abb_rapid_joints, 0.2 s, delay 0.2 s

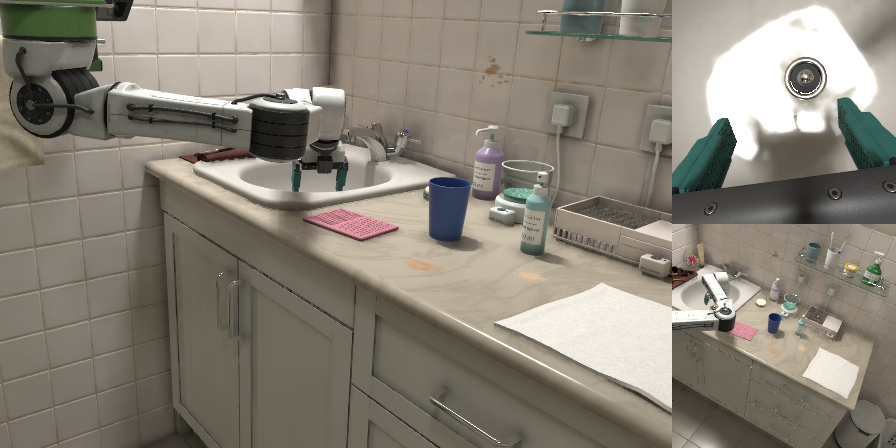R joints 50 86 -91 106 89 -67 170, 903 40 810, 17 36 -92, 91 -42 0, 94. Torso joints 250. Camera 41 -1123 1204, 59 74 -31, 79 -61 4
MoveAbsJ [49.6,85.8,-91.1,105.9,89.3,-67.2,170.3], vmax, fine, tool0;
g_MoveTo 94.0;
Set_torso [249.9];

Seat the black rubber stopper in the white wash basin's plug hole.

MoveAbsJ [52.4,88.8,-87.8,108.4,93.5,-69.7,169.8], vmax, fine, tool0;
Set_torso [248.6];
